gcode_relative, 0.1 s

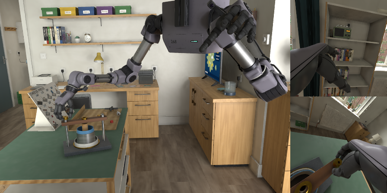R 506 -464 195, -1 -2 -100, 100 5 -1, 34, tips 15 22 125, 23 71 125, 5 71 125, -11 40 66, -27 38 59. L 566 429 598, 79 -15 -59, -46 -78 -42, 96, tips 15 12 123, 26 -105 124, 5 -106 125, -16 -106 122, -40 -102 103. Base. Camera 1095 722 607, -69 -68 -24, -70 71 -2

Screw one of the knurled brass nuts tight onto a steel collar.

T1 G91 G1 X0.0 Y-0.9 Z0.2 A0.2 B0.1 C11.6 S31.0
T1 M100 (thumb) 0.0 3.0 -0.5
T1 M100 (middle) 0.0 -2.3 0.2
